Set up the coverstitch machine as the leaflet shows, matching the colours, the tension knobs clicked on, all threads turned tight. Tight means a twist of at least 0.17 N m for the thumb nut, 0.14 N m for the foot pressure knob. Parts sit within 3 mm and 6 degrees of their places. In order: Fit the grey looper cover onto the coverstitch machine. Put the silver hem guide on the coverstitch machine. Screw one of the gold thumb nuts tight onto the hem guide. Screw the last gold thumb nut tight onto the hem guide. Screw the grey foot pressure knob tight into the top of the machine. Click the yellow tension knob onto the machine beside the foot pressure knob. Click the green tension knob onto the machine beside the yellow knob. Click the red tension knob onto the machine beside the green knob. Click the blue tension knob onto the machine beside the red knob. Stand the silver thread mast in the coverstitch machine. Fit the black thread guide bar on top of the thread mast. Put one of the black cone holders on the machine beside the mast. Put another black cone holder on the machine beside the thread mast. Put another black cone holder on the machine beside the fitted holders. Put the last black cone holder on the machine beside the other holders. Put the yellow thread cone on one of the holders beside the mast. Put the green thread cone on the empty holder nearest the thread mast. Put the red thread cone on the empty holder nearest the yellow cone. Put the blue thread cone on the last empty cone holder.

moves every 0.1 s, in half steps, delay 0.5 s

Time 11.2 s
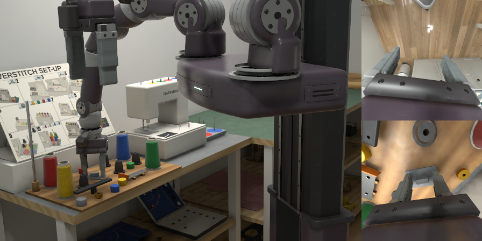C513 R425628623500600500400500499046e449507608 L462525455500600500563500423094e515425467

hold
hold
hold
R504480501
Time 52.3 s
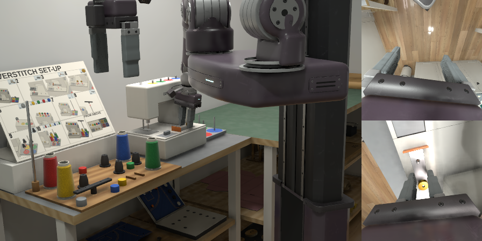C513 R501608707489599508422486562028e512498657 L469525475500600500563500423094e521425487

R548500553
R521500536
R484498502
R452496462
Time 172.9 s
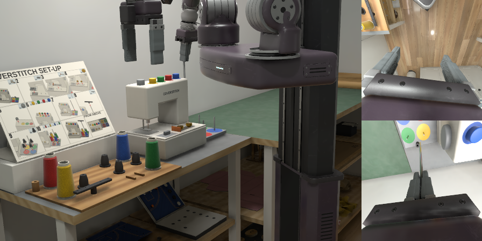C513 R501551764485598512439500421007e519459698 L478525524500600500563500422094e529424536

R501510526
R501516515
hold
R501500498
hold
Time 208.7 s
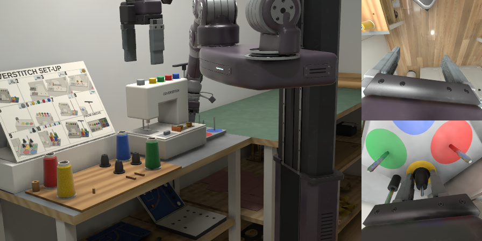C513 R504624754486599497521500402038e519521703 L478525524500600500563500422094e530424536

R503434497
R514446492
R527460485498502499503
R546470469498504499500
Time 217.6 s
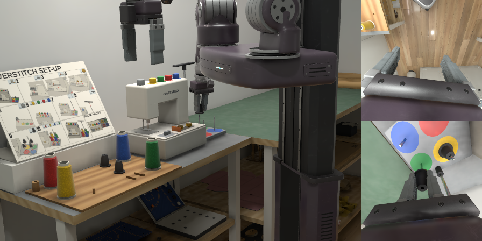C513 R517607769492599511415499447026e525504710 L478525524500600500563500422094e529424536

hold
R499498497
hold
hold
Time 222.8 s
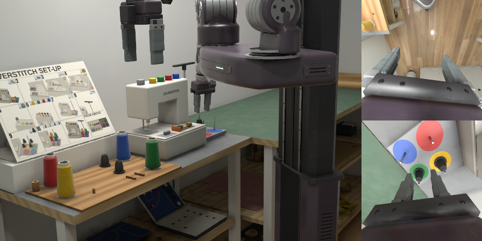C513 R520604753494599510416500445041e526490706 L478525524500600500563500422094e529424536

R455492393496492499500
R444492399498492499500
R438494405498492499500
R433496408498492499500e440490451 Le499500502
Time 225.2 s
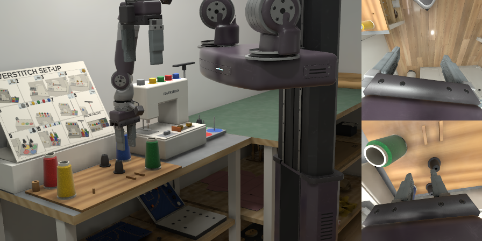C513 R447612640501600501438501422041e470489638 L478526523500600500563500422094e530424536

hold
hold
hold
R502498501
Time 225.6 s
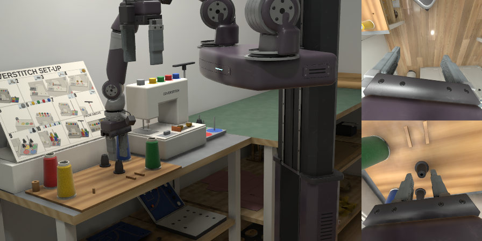C513 R444617636501600500438501422041e468494636 L478526523500600500563500422094e530424536

R501498503
hold
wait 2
R504508500
R505516498
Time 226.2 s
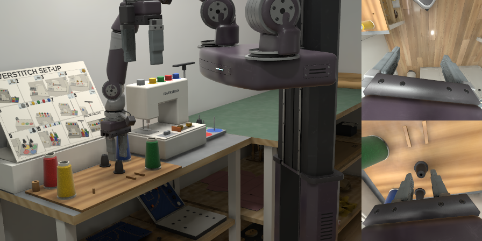C513 R444617636500600500438500422041e468494636 L478526523500600500563500422094e530424536

R505524498499500502500
R503528499
R504530501
R502528501
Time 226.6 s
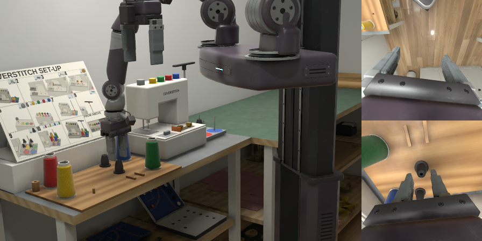C513 R444618637500600500438500422041e468495636 L478526523500600500563500422094e530424536

R503520499
R503510499
Re505508498
R502500501
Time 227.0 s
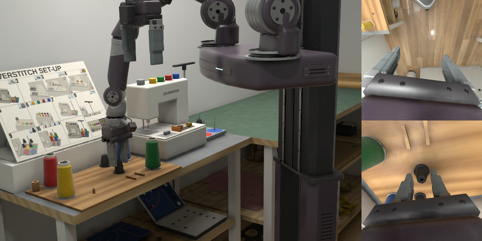C513 R444624636500600500438500422041e467500636 L478526523500600500563500422094e530424536

hold
R502498501500500500460
hold
hold
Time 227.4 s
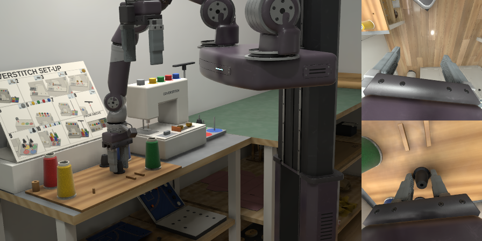C513 R444627636500600500438500422041e467504636 L478526523500600500563500422094e530424536

hold
hold
hold
R504480501
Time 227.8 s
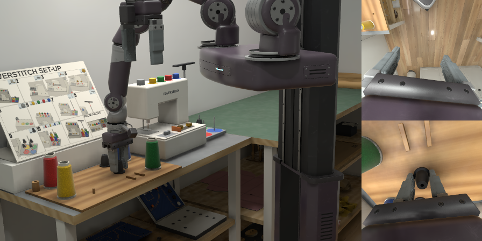C513 R444627637500600500438500422026e468504636 L478526523500600500563500422094e530424536

R510464508
R523452524
R538450540
R553450557
R563452569
R570454574
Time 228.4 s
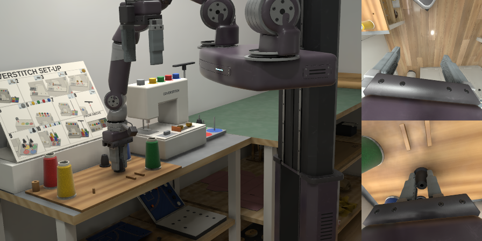C513 R445623637499600500438499422026e468500636 L477526523500600500563500422094e530424536

R575456574
R580458570
R582462566
R584466565e560466551
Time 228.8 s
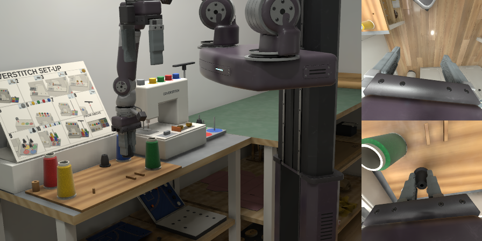C513 R454613648499600499438499421026e474489645 L478526523500600500563500422094e530424536

R585468569e567470549
R581474574e569478550
R579482580e562488550
R577490585e558496555
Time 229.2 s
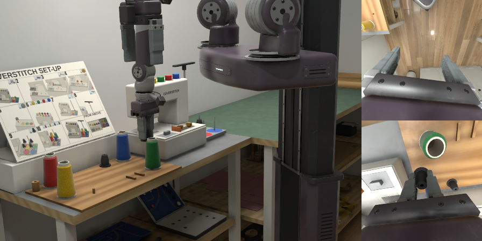C513 R470604663499600500438499422026e484479657 L478526523500600500563500422094e530424536

R572494586e549500562
R572498586e548504559
R571500589e551508556
R571502587e552510548
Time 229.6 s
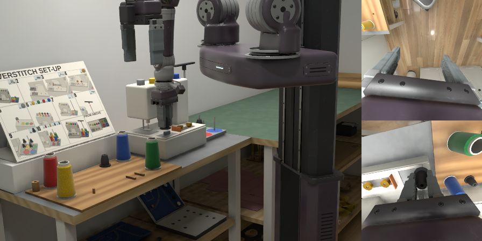C513 R487599679499600499438499421026e499474667 L478526523500600500563500422094e529424536

R571502589e552516544 Le504502501
R568502590
R564504591
R555508596
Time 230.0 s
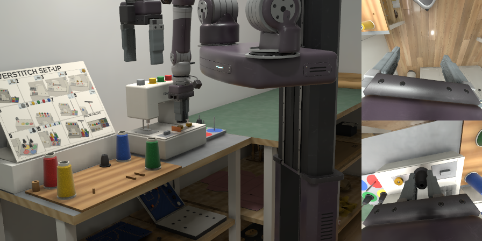C513 R501599697499600499438499422026e510475679 L478526524500600500563500422094e529424536

R545510601
R525516597
R508524591
R496528565
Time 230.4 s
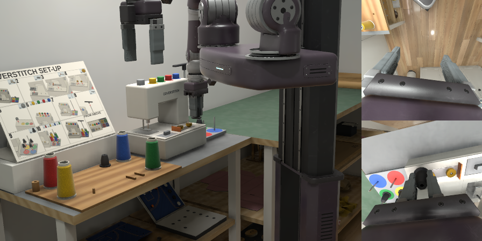C513 R516600719499600499438499422026e520479688 L478525523500600500563500422094e530424536

R492526538
R494514517
R497504503
hold
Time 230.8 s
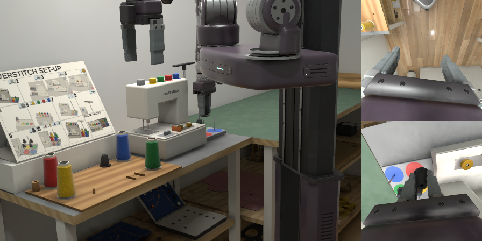C513 R521603737499600499438499421026e524489697 L478525524500600500563500422094e530424536

hold
hold
R502502501
R503506499
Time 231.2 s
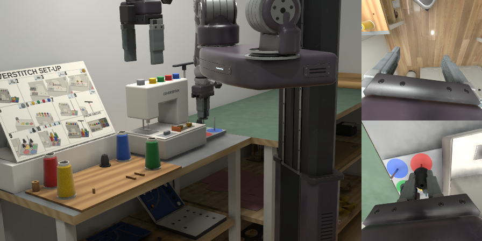C513 R519607742499600500438500422026e524494699 L478525524500600500563500422094e530424536

R503508499
R501508498
R501508498
R501508498
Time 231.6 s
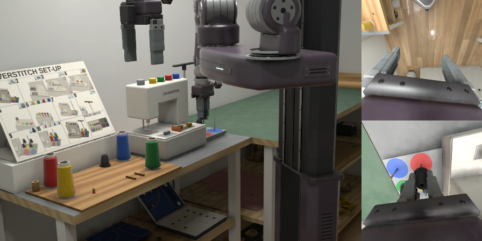C513 R519607742499600500438500421026e524495699 L478525524500600500563500422094e530424536

hold
hold
hold
hold
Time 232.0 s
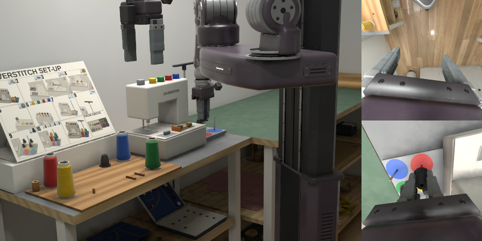C513 R520610742499600500438499421026e524497700 L478525524500600500563500422094e530424536

hold
hold
R500498496
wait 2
R501510498
R501524498
R501534498
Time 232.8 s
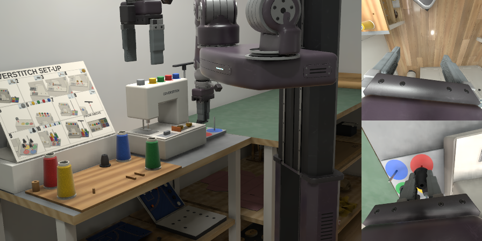C513 R520610742499600500438500422026e524497700 L478525524500600500563500422094e530424536

R499540497
R499542497
R501538498
R499528497
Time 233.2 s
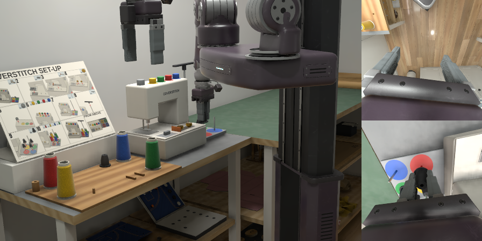C513 R520612742499600500438500421026e524500700 L478525523500600500563500422094e530424536

R499518497
R501508496
hold
hold
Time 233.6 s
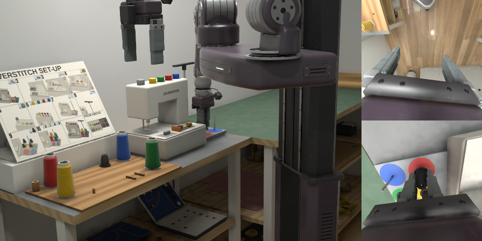C513 R520620742500600500438500421026e524508701 L478525524500600500563500422094e530424536

hold
R499500497500500500512
hold
hold
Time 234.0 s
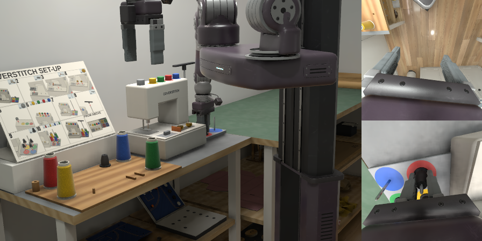C513 R520624742499600500438500422026e524510701 L478525524500600500563500422094e530424536

hold
hold
hold
R501472498
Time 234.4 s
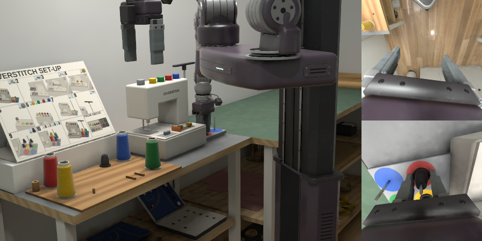C513 R519624742499600500438500422038e524510701 L478525524500600500563500422094e530424536

R501446498
R503430499
R504430495
R507438481
R511452461498500499503
R509462433e505446465 Le500498500
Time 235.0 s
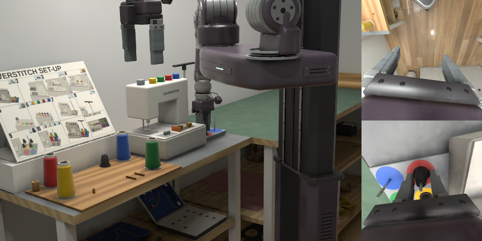C513 R519619742499600500438500422038e524505701 L478525524500600500563500422094e530424536

R498468411
R478474401
R458480402
R445486404
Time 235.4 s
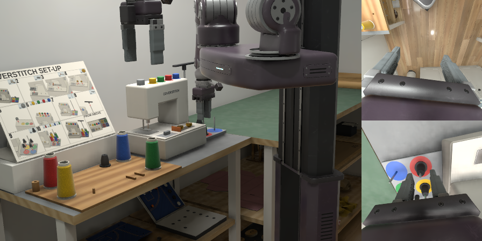C513 R521607738500600500438500422041e524492698 L478525524500600500563500422094e530424536

R438492410
R435496413
R434496415
R433498412
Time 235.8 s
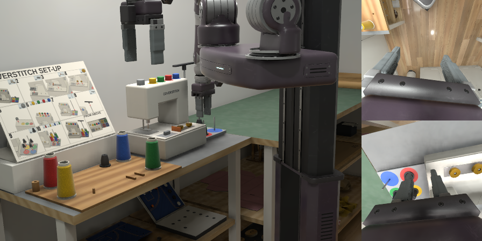C513 R515601716500600500438500422041e521481689 L478525523500600500563500422094e529424536

R432498414
R431500411
R433500412499498502500
R433504412
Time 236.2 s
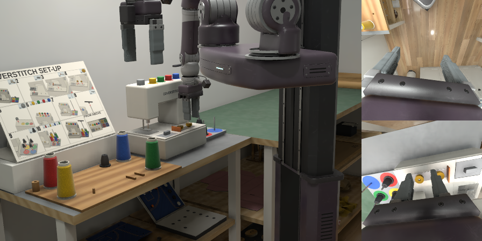C513 R503600700501600500438500422041e511476681 L478525524500600500563500422094e529424536

R432506416
R425508422
R419508432e447514437 Le500498500
R410510440
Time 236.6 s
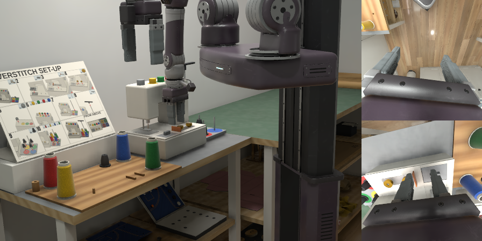C513 R487600680500600500438500421041e498475671 L478526523500600500563500422094e529424536

R406510444
R404512448
R400514453
R398518463
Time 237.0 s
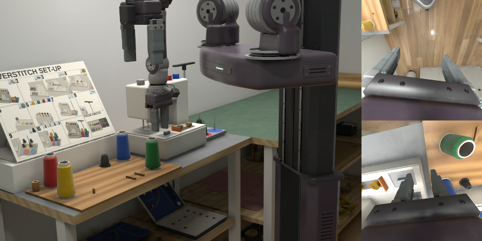C513 R474602666500600500439500421041e484476660 L478526523500600500563500422094e529424536

R400522476
R405530496
R419536510
R444538513
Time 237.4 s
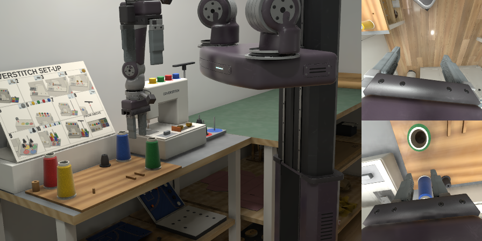C513 R454605655501600500439501421041e474482649 L478526523500600500563500422094e529424536

R468532511
R487518506
R497506501
hold
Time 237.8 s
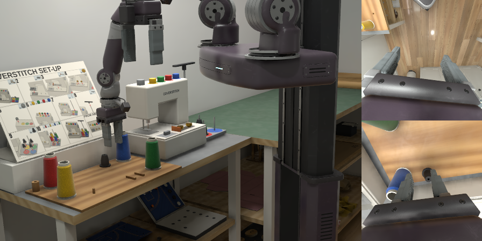C513 R433613654501600500439500421041e466492647 L477526523500600500563500422094e530424536

hold
R501508498
R500518500502502501500
R500526500
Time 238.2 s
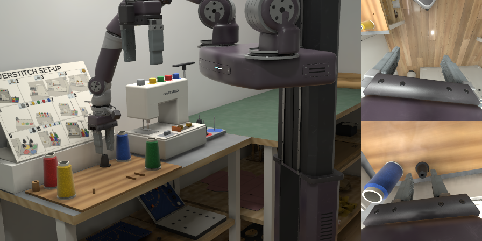C513 R430616655500600499439500421041e464498648 L478526523500600500563500422094e530424536

R500530500
R500532500
R500528500
R503520499
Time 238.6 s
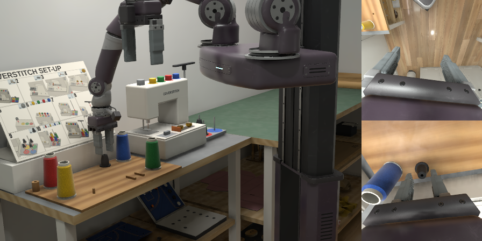C513 R430618655500600500438500421041e464500648 L478526523500600500563500422094e529424536

R503510499
hold
hold
R502498501499500502460
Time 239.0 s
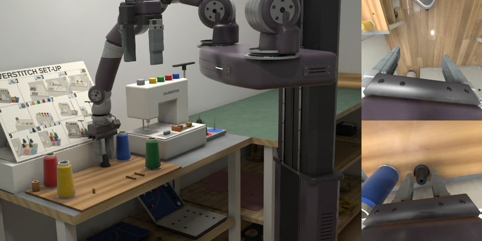C513 R429625655500600500438500422041e463507648 L478526523500600500563500422094e530424536

hold
hold
hold
hold
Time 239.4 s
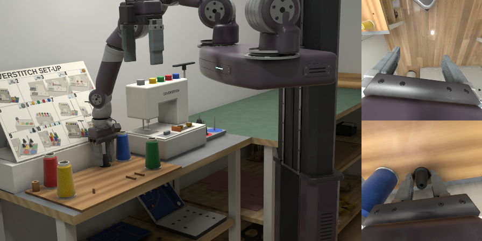C513 R429627655500600500438500422041e463509648 L478526523500600500563500422094e530424536

hold
R505482498
R513464494
R532452489
R554450487
R578450492501500498500
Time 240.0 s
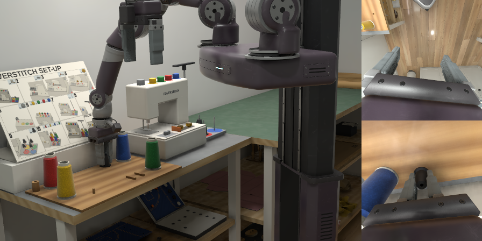C513 R429627655499600500438499422026e463509648 L478526523500600500563500422094e529424536

R592454499
R599458515
R600462530
R598464540e553456535
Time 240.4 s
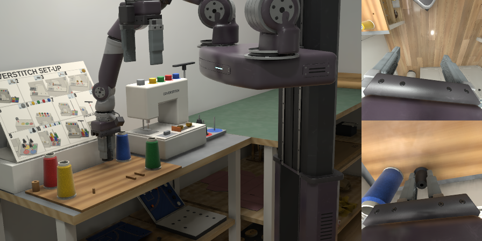C513 R437617653498600500438499422026e465498647 L478526523500600500563500422094e529424536

R598466546 Le500502500
R594466551
R592468555e566468545
R587470563e574472548
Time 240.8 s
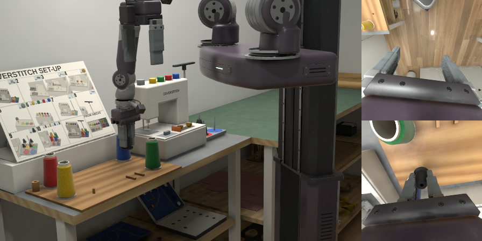C513 R457608657499600500438499422026e473485651 L478526523500600500563500422094e529424536

R582474572e568478552 Le496498499
R579480580e566484556
R572488586e565494555
R571494589e563500554
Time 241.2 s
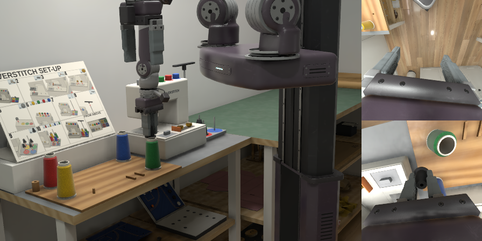C513 R476602668499600500438500422026e486476660 L478525523500600500563500422094e529424536

R572496592e559504553
R573498588e557510548 Le504502501
R571500589
R568502590
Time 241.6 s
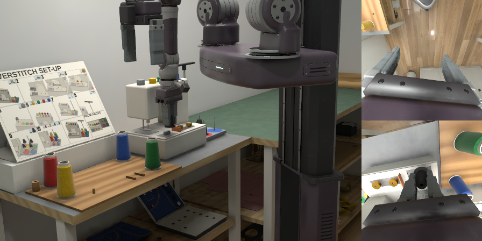C513 R490598683499600500438499422026e500473671 L478526523500600500563500422094e529424536

R568502590
R565502592
R562502595
R554504598
